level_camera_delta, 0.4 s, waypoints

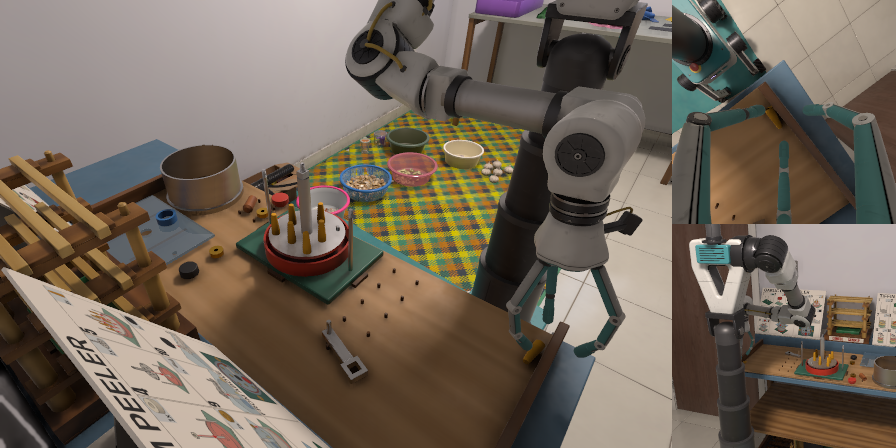R 302 496 383, 10 99 -11, -28 -7 -96, 62, tips 0 -37 200, 32 19 199, -32 19 199. Base. Camera 567, -1 60 80, 100 2 0

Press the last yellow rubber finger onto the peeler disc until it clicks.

R500516499501501501501t500501500i500500500m499501500 B500500500
